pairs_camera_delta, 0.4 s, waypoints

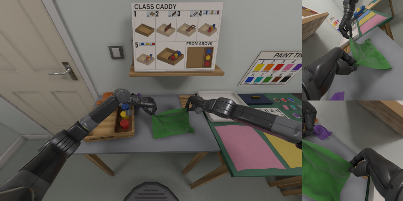R 223 50 645, -20 53 82, -26 -84 48, 0, tips 15 38 125, 24 48 125, 7 49 126, -10 43 56, -22 42 51. L 7 78 637, 25 65 71, -94 33 3, 0, tips 15 -40 126, 24 -50 126, 7 -48 126, -10 -43 56, -22 -42 51. Base. Head 0 42. Camera 612, 0 -72 -70

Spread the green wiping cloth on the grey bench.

R: position x=-2 y=-5 z=-53 rotation rx=-3.2 ry=-3.2 rz=+2.0 thumb thumb_x=+1 thumb_y=+14 thumb_z=-5 index index_x=-2 index_y=-5 index_z=-2 middle middle_x=-1 middle_y=-6 middle_z=-4 ring ring_x=+0 ring_y=+0 ring_z=+0 little little_x=+0 little_y=+0 little_z=+0 | L: position x=-2 y=-3 z=-45 rotation rx=+0.0 ry=+2.7 rz=+2.1 thumb thumb_x=+0 thumb_y=-14 thumb_z=-5 index index_x=-2 index_y=+4 index_z=-2 middle middle_x=-1 middle_y=+6 middle_z=-3 ring ring_x=+0 ring_y=+0 ring_z=+0 little little_x=+0 little_y=+0 little_z=+0 | base forward=+0 left=+0 turn_left=+0.0
